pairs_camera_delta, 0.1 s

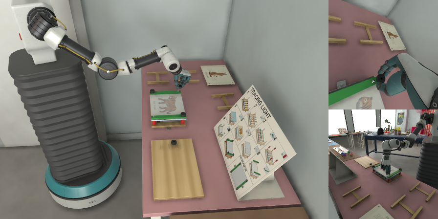R 90 -137 1460, -1 78 62, 67 -45 58, 17, tips 15 29 124, 24 60 126, 6 61 125, -10 42 56, -22 42 51. Base. Camera 906, 1 -78 -62

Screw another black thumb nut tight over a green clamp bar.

position x=-2 y=+0 z=+1 grip=-15 thumb thumb_x=+3 thumb_y=+19 thumb_z=-5 index index_x=-2 index_y=-12 index_z=-4 middle middle_x=+0 middle_y=-6 middle_z=-3 ring ring_x=+0 ring_y=+0 ring_z=+0 little little_x=+1 little_y=-1 little_z=+1 | base forward=+0 left=+0 turn_left=+0.0
